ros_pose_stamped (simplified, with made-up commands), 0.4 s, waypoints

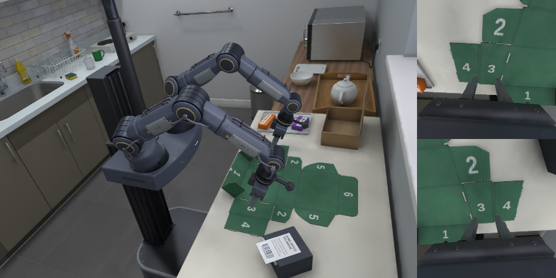R 508 -174 80, -36 3 -93, -1 -100 -3, 40. L 506 183 80, -36 -4 -93, 1 -100 3, 40. Base. Camera 763 -940 899, -38 74 -55, 92 37 -14
right_pose: {position: {x: 0.5078, y: -0.1739, z: 0.0797}, orientation: {x: -0.983, y: 0.000, z: 0.185, w: 0.018}}
right_gripper: {position: 0.0402}
left_pose: {position: {x: 0.5063, y: 0.1826, z: 0.0803}, orientation: {x: 0.983, y: 0.004, z: -0.183, w: 0.017}}
left_gripper: {position: 0.0402}
base: {forward: 0.0000, left: 0.0000, turn_left: 0.000}

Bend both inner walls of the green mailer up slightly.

right_pose: {position: {x: 0.4963, y: -0.2312, z: 0.0693}, orientation: {x: -0.999, y: -0.002, z: 0.040, w: 0.036}}
left_pose: {position: {x: 0.4940, y: 0.2397, z: 0.0701}, orientation: {x: 0.999, y: 0.003, z: -0.040, w: 0.035}}
base: {forward: 0.0000, left: 0.0001, turn_left: 0.000}
